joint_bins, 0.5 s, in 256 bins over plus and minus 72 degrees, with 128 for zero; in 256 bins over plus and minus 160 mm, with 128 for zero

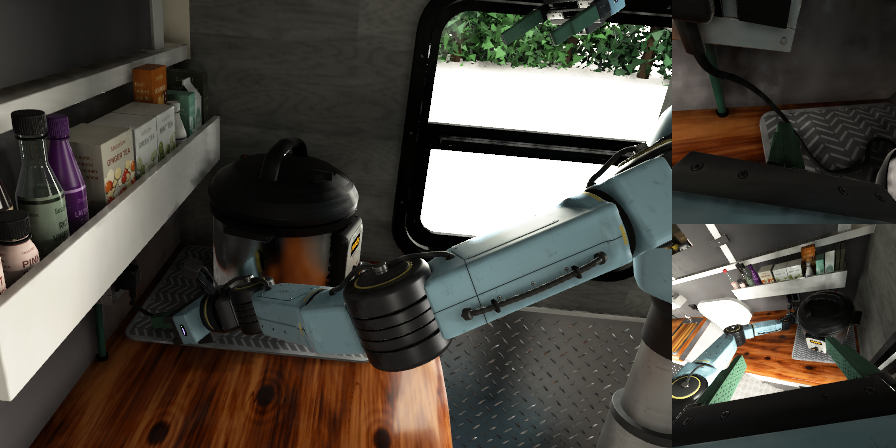R joints 170 21 -126 118 2 19 -20, 307 82 514, 29 79 -54, 90 -42 -11, 110. L joints 44 59 -68 69 -6 -28 -85, 598 564 29, 83 35 -44, 39 -92 -1, 0. Torso joints 484. Camera -148 897 563, 66 -64 -40, -67 -74 8

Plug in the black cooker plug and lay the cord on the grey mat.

128 128 128 128 128 128 128 255 139 116 122 100 137 143 118 0 128
